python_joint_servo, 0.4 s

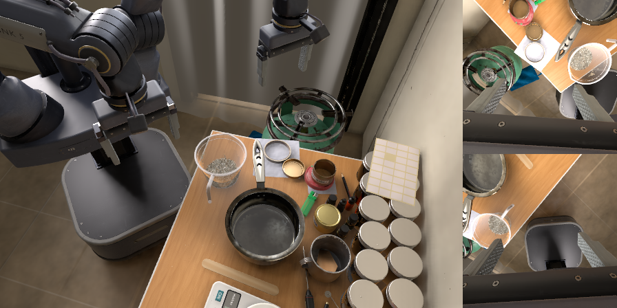R joints -42 43 1 75 -16 77 48, 434 86 898, 0 0 -100, 0 -100 0, 110. L joints 22 8 -3 94 -18 70 -22, 382 436 885, 1 -1 -100, -3 -100 0, 99. Torso joints 354. Camera 858 51 1387, -53 27 -80, 49 87 -3
right.servo_j([-0.731, 0.745, 0.024, 1.301, -0.277, 1.349, 0.845])
right.gripper.move(0.110)
left.servo_j([0.391, 0.137, -0.057, 1.636, -0.317, 1.219, -0.388])
left.gripper.move(0.099)
torso.move(0.354)

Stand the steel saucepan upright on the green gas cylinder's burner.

right.servo_j([-0.730, 0.679, 0.023, 1.403, -0.277, 1.315, 0.854])
left.servo_j([0.362, 0.244, -0.021, 1.739, -0.322, 0.986, -0.423])
left.gripper.move(0.078)
